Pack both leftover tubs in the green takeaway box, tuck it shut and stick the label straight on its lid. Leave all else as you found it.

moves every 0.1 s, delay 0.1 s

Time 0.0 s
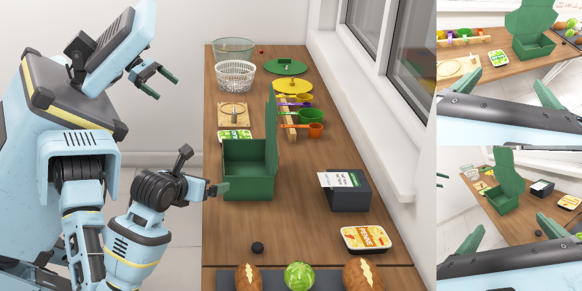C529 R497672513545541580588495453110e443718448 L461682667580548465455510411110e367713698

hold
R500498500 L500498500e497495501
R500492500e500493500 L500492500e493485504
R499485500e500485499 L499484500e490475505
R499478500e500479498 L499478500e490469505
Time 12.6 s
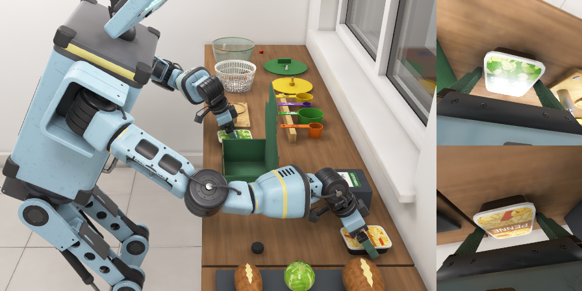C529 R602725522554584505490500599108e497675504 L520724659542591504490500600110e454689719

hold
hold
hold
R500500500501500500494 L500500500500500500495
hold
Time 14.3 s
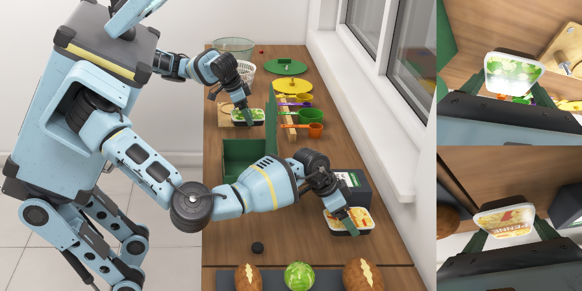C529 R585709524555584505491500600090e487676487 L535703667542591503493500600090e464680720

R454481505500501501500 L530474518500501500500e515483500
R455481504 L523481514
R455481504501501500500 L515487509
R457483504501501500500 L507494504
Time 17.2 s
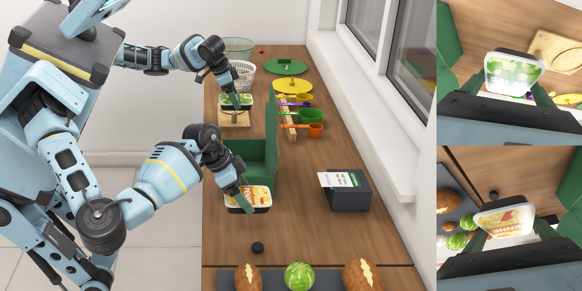C529 R524694523554584503495500600090e443672469 L520694669542591502496500600090e447675715

L503502460
L503502452
L503502449
L503502449
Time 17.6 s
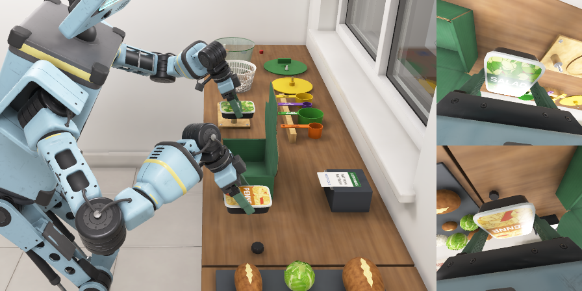C529 R524694523554584503495500600090e443672469 L522695650542591502496500600090e457679702

L503502449500501500500
L503502449
L504502448e519499461
L504502448e517497460
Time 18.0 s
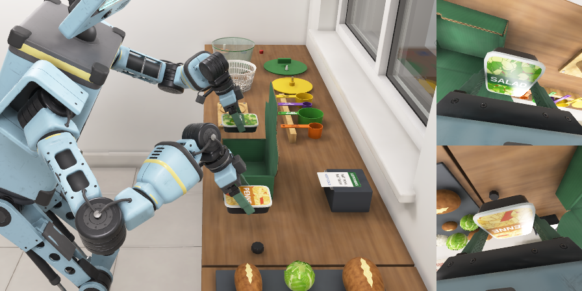C529 R524694523554584503495500600090e443672469 L523696628542591502497500600090e466680684

L504502449e514497459
L504501452e511496461
L505502457499501500500
L505501467
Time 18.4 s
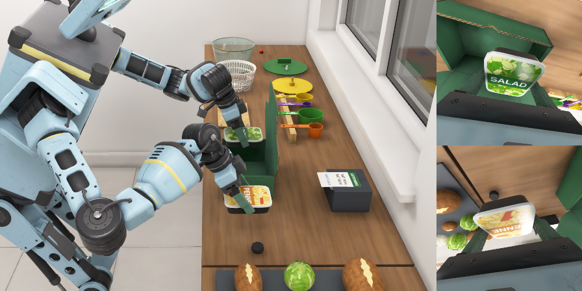C529 R524694523554584503495500600090e443672469 L525697606542591502497500600090e471678667

L504501479500501499500
L502500490
hold
hold
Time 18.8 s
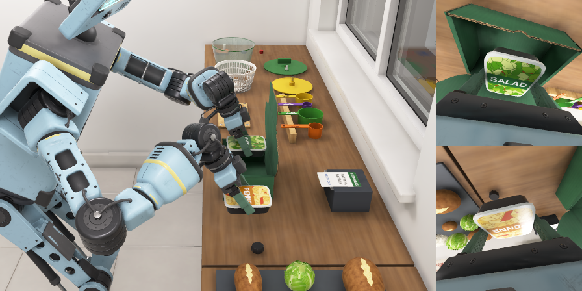C529 R524694523554584503495500600090e443672469 L527698598542591501498500600090e472677662

hold
L501506500
L501513500
L502522501
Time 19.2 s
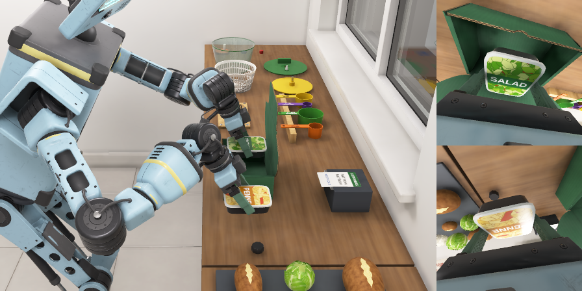C529 R524694523554584503495500600090e443672469 L527700598543591501498500600090e472678662

L502529501
L502533501
L502535500
L502531500
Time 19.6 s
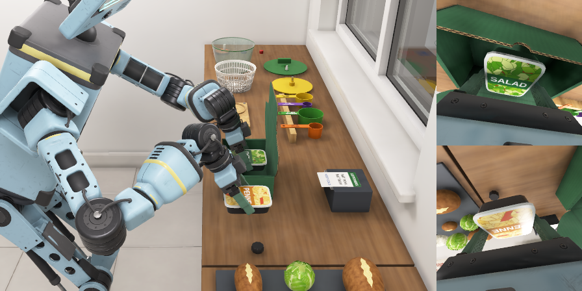C529 R524694523554584503495500600090e443672469 L528714599542591501498500600090e468684663

L501526500e495506502
L501518501
L501511500
L500508500
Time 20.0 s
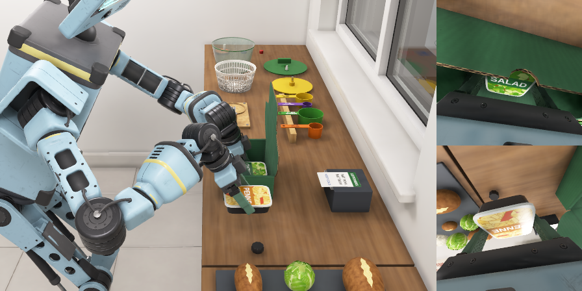C529 R524694523554584503495500600090e443672469 L529723599542591501498500600090e466686663

L499504500500500500515
hold
L500501500
hold
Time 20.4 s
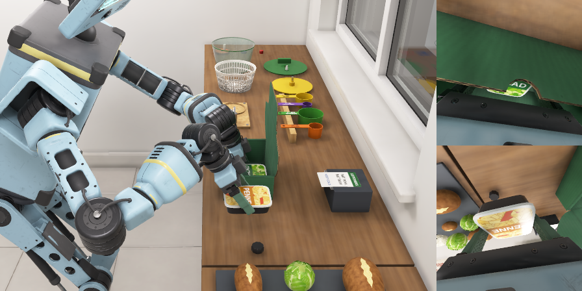C529 R524694523554584503495500600090e443672469 L529724599542591501498500600105e466687663

hold
hold
L499492500
L498482500
L497469500
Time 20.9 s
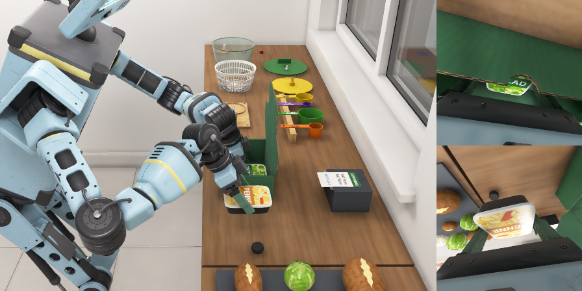C529 R524694523554584503495500600090e443672469 L528720599542591501498500600105e467686663

R500500501 L496459500500500500495
R499500508 L496454503500502500500
R499500517 L496457509499504500484
R499500531 L498467520498508499500e504488525
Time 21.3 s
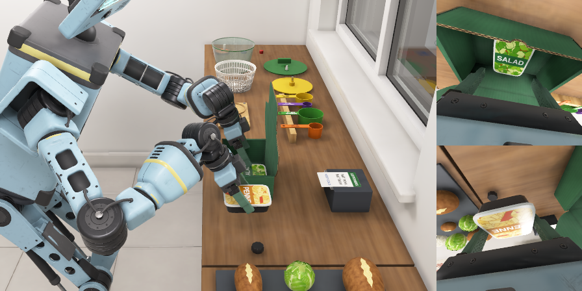C529 R524694527554584503495500600090e445673471 L526702600543590499501501600086e470680665

R499501543500501500500 L499477529498513498478
R498502550 L500484536498516497500
R498502552500501500500 L501488539497517497474
R498502553 L501489540496518497500
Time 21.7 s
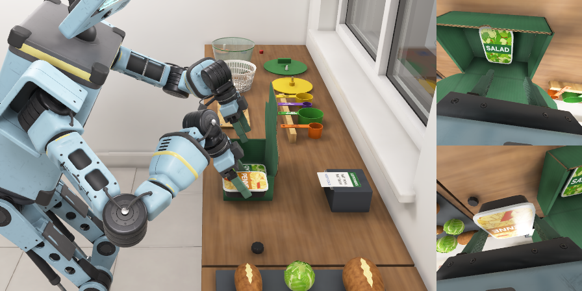C529 R523695548554584502496500600090e457679485 L526694615545588486523504597050e467678683

R499502553 L501490539497518497478
R500502553500501500500e523504542 L503489539497518497500
R502502552e522501543 L505489538497518497494
R504502552e519500545 L509489537497518497500
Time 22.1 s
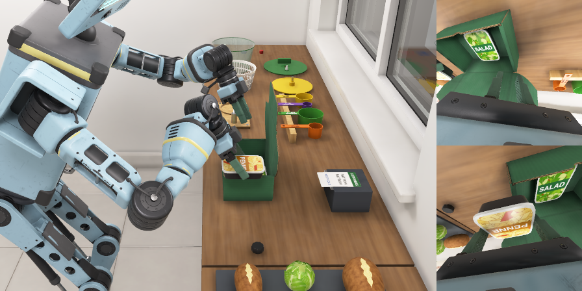C529 R523696571554584501498500600090e467681504 L527689632543585469549507587024e459676701

R507502552 L513490534497518497500
R509501550 L515490528497518496500
R508502545 L514492522497518496500
R506501534 L512494514497518497500
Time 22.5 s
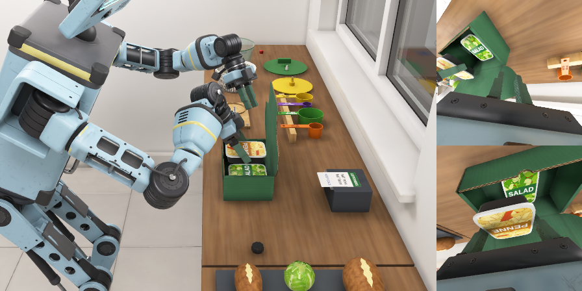C529 R526697593554584501498500600090e473680524 L533685645536581454571507570024e455673709

R504500522 L511495507497518497500
R502500510501500500500 L509496503497518496500
L508497502497518496500
L508497501497518497500
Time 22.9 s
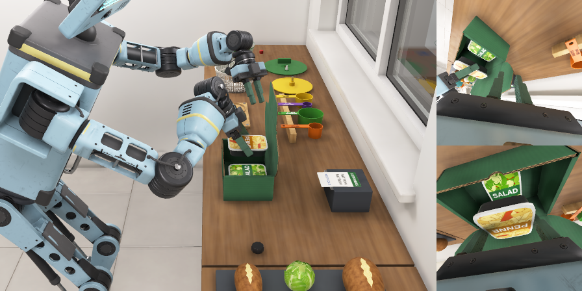C529 R527697598554584501498500600090e474679530 L537683647526577442588506547024e458671707

L508497502497519497500
L508497502497518496500
L508496502497518496500
L507497502497517497500
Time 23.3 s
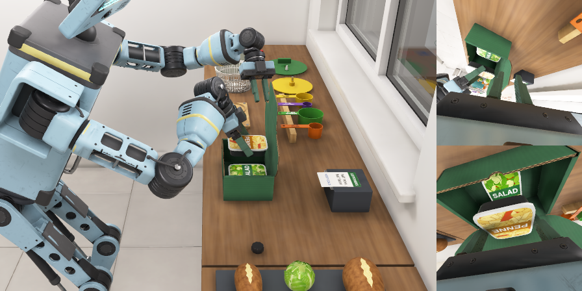C529 R527697598554584502498500600090e474680530 L541681648512573433598503521024e464667701

L507498502498515497500
L505498502498512498500
L503498501499508498500
L501499501500504499500
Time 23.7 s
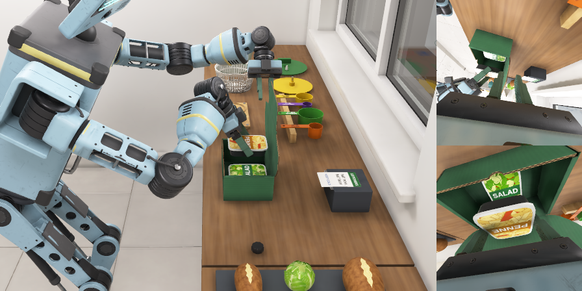C529 R527697598554584502498500600090e474680530 L543681649502571429600500503024e469663696

hold
hold
hold
R500506500
R501513500
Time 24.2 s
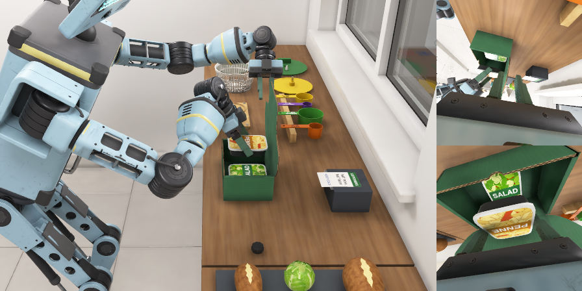C529 R527697598554584502498500600090e473680530 L543680649501571429600500502024e469662695

R502523499e496507496
R502530499e494509495
R502531500
R502528500
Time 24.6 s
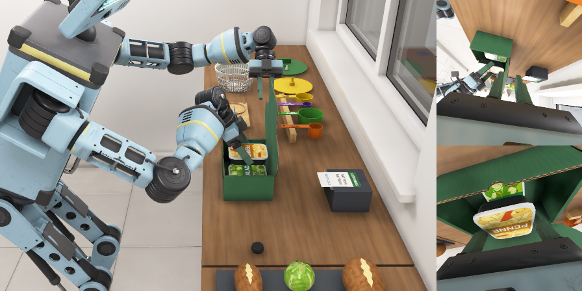C529 R528708598554584501498500600090e471684528 L543680649501571429600500502024e469662695

R501521500
R501513500
R500507500
R500505500500500500514
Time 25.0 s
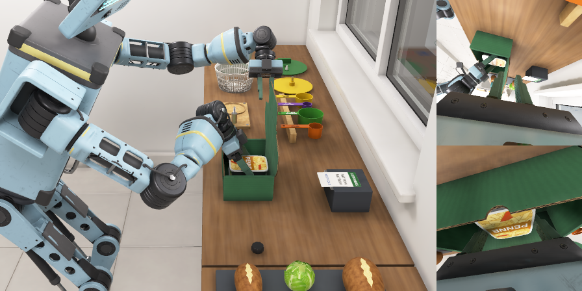C529 R529717598554584501498500600090e469687528 L543680649501571429600500502024e469662695

hold
hold
hold
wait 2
R499492500
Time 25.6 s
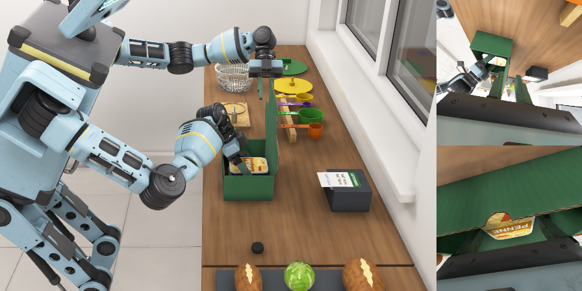C529 R529717598554584502498500600104e469687528 L543680649501571429600500502024e469662695

R498482500
R496469499500499500500 L500500500
R495462496500498500489e510485495
R497464487500495499500
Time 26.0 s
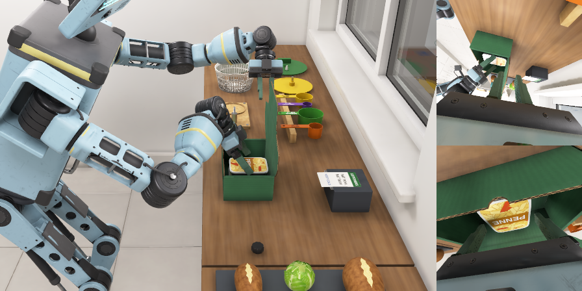C529 R527707598554584502496499600104e471683527 L543681649501571429600500502024e469662695

R500472477501491499472
R502481467501486499500
R504489460502483498480
R505493456502481498500
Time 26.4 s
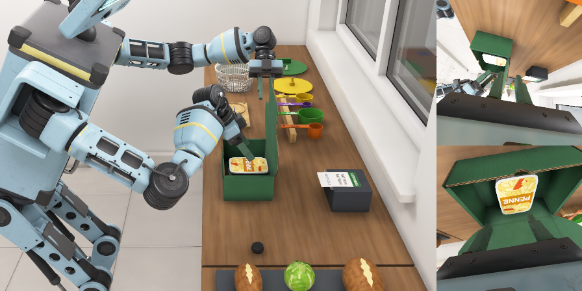C529 R528697587555583513480498598069e470680510 L543681649501571429600500502024e469662695

R505493457502481498480
R505493457502481498500e479489450
R505493457502481498483
R505494459502482498500
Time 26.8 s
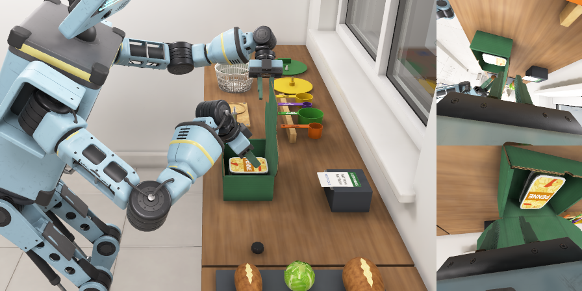C529 R530694567551581531453496588035e461676488 L543680649501571429600500502024e469662695

R505495464502482498495
R506493474502481498500
R506494483502481498500
R506495490501481498500
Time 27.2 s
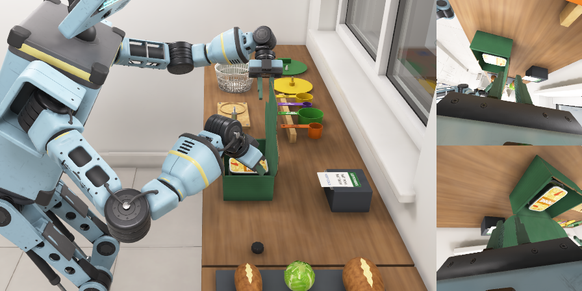C529 R532691554542578547430495571024e455672479 L543681649501571429600500502024e469662695

R506495493501481498500
R506494495502481498500
R506495495502481498500
R507494495502481497500
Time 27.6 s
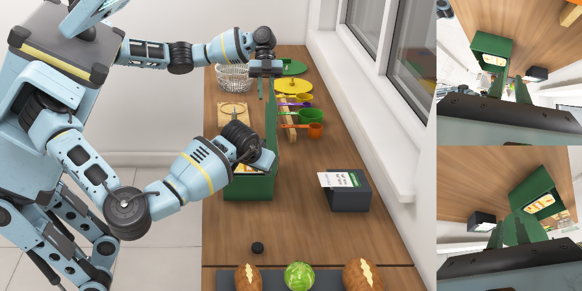C529 R535689551528575559412495548024e457671480 L543681649501571429600500502024e469662695

R509492496502481497500
R512491498502481498500
R515491498501482498500
R515490498501483498500
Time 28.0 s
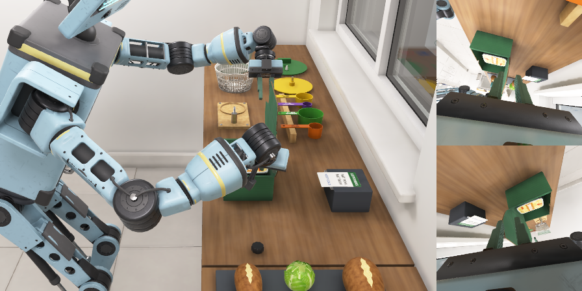C529 R539685549512572568402497521024e465667487 L543680649501571429600500502024e469662695

R514490499501484498500
R511493500501487498500
R507496500501492499500
R503498499500496500500
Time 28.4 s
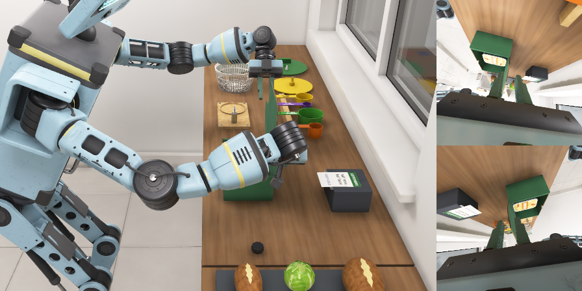C529 R545682549499571571400499499024e472661496 L543681649501571429600500502024e469662695

hold
R500500500
hold
R500501501
R499503503500501499500 L500502497
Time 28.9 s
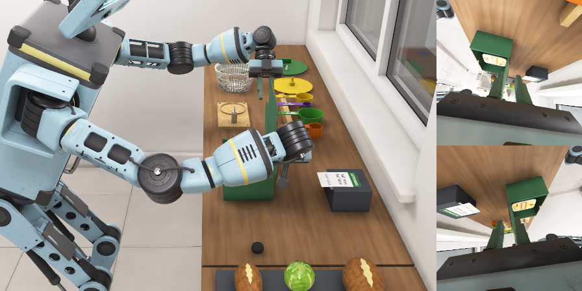C529 R545681549497571571400499497024e473660496 L543681649501571429600500502024e469662695

R498507506 L500505494
R498512511500501500500 L500508491
R498516516500501501493 L500511488500500500497
R498518518500501500500 L500514485
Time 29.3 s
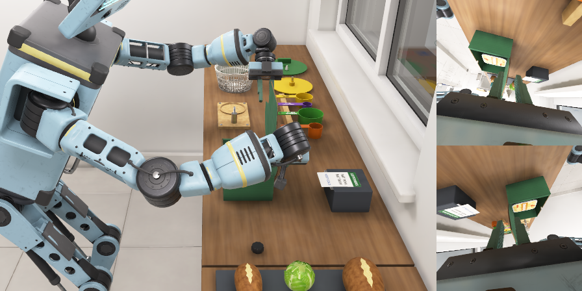C529 R544685552499571571400500498024e472664497 L543683646501571430600500502024e469664694

R500517516 L500515484500500500494
R500512512500500500496 L500514485
R500508508 L500512488500499500497
R500504504 L500508491
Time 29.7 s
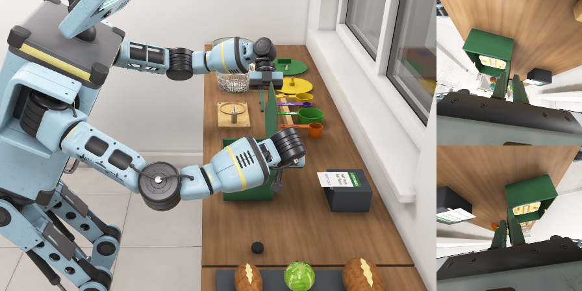C529 R544691558499571571400500499013e472667499 L543689640501571430600500502012e469668691

L500505494
hold
L500501500
R500500500500500500495 L500501500500500500495
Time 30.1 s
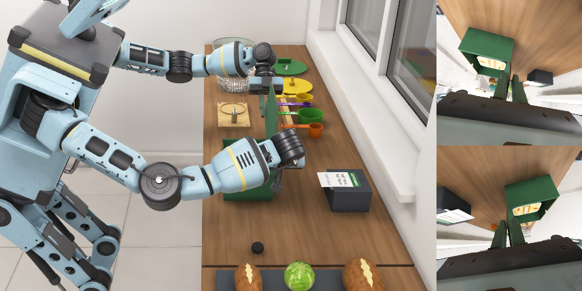C529 R544692559499571571400500499013e472668499 L543691637501571429600500502012e469669691

hold
R500500500500500500497 L500500500500500500497
hold
hold
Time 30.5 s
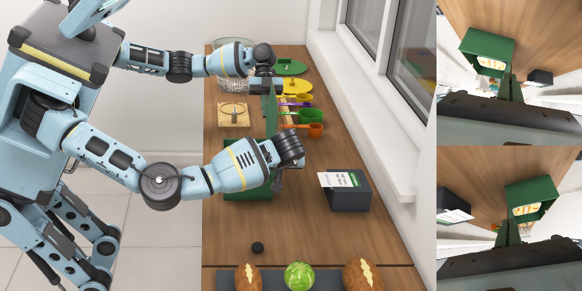C529 R544692559499571571400500499003e472668499 L543691637501571429600500502003e469669691

hold
R499500500500503500500 L499499500500498500500
R497500500500506500500 L498499500500494500500
R495500500500510500500e489506483 L495500499500490500500e488509516
R493500501500513500500 L493500499500486500500
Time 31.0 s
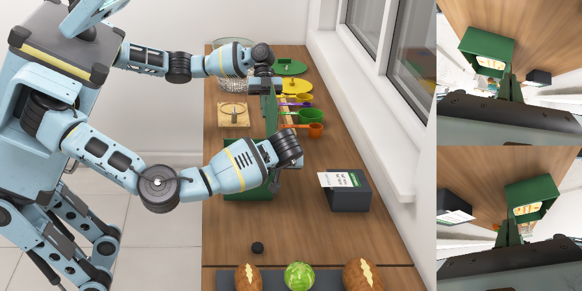C529 R544692559502571570400499503002e470669498 L543691637505571430600500506003e467670692

R492500502500516500500 L492500499500484501500
R491500502500518500500 L492500498500483501500
R492500502500517500500 L492500497500482500500
R492500503500517500500 L492500497500482500500
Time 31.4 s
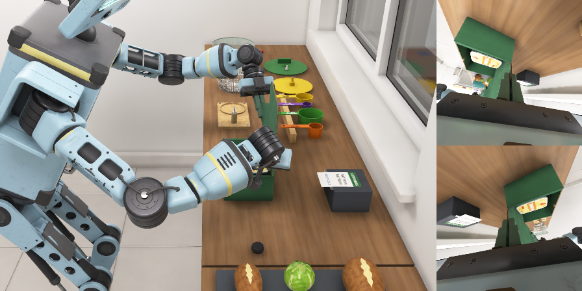C529 R540692560521571567405500530002e462673487 L539691637523571433595500532003e458677702

R492500504500518500500 L492500497500482501500
R492500504500518500500 L493500496500482501500
R493500505500518500500 L493500495500482501500
R493500505500517500500 L493500495500483501500
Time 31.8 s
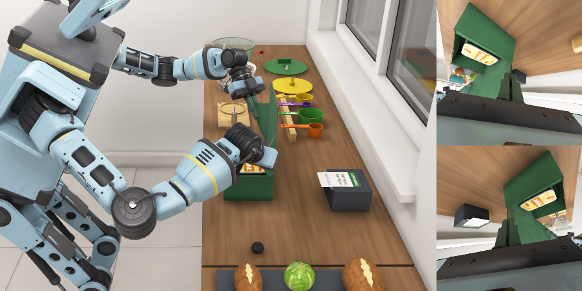C529 R537692561538571559416500554002e457675483 L536691635541571442582500557003e453680706

R493500506500517500500 L493500494500483501500
R494500506500517500500 L494500494500483501500
R495500507500517500500 L495500493500482501500
R495501507500518500500 L495501493500482501500
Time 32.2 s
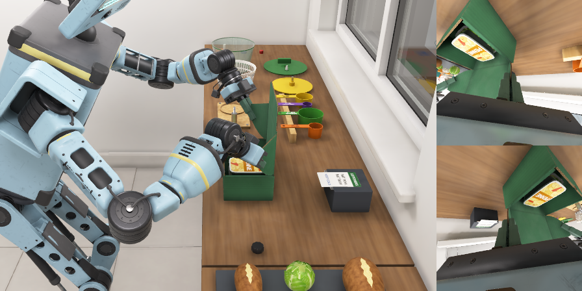C529 R534692564553571547434500575002e456678484 L533691633554571455564500577003e451683705

R495501507500518500500 L495500492500483500500
R496501507501517500500e506506513 L496500493500483500500
R496501508501517501500 L497500492500482501500
R497501508500517501500 L497501492499482501500
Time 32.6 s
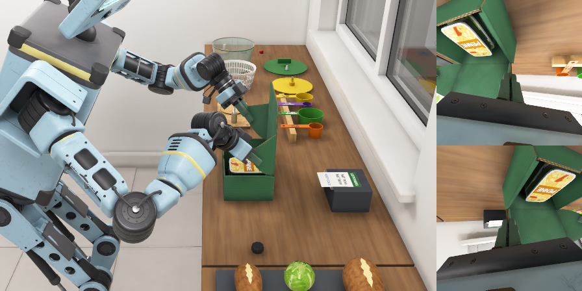C529 R532692567564571531456500590002e459681490 L531691629565571472541499591003e454687698

R498501508500518500500 L497501492499483500500
R498501508500518500500 L498501491500483500500
R499501508500517500500 L498501491500483500500
R499502507501516499500 L498501492499485499500
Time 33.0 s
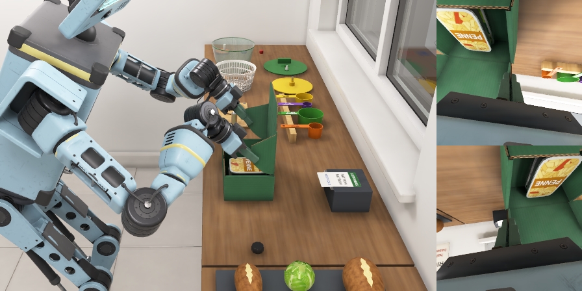C529 R530692570570570513482500598002e463684501 L530691626570570490514499599003e457690688

R497504506501513495500 L497503493499488495500
R495506504501510491500 L495505495499491491500e495508495
R493509502500506488500 L493508497499495488500
R493510500500502485500e486511491 L493510500500498485500
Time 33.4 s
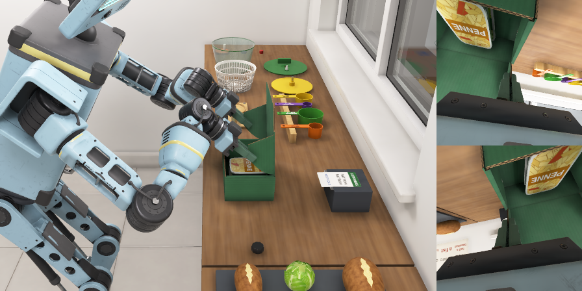C529 R529693573578562500500500600002e462689505 L529693623578562502497500600003e455693685

R493512499500499483500e483511486 L493511501501500483500
R493511499500499483500e482512487 L494511501501501483500
R494511499499499484500 L494511501501501484500
R495510499499499486500 L495511501501501485500
